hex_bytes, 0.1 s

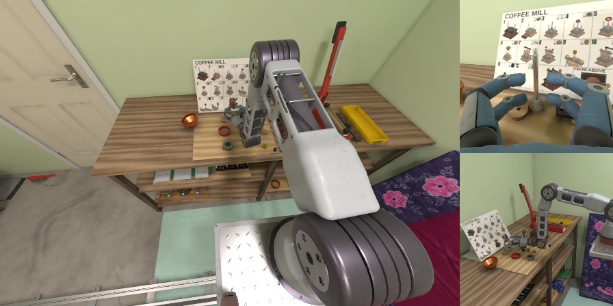R 14 575 724, -35 3 94, 94 0 35, 29, tips 19 -23 131, 18 23 131, -18 23 131, -18 -23 131. Base. Head -6 54. Camera 672, 0 81 58, 100 0 0

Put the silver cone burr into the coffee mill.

8027FD812800800800C32800800800800800800800800800800800800800800800800800
